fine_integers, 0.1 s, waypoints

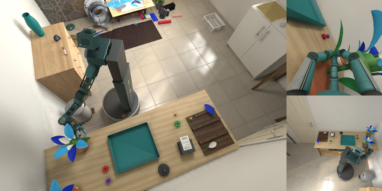R 87 636 132, -70 71 -11, 55 63 55, 2, tips 0 -11 152, 7 4 152, -7 4 152. Base. Camera -459 729 1478, 7 -40 -92, -99 -16 -1
8652,63642,13215,-1840,-17859,-10187,168,0,-1064,15188,729,421,15174,-724,418,15186,0,0,0

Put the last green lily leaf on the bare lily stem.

8648,63633,13217,-1849,-17963,-10182,841,0,-1492,15133,1105,615,15161,-1110,618,15169,-5,0,5
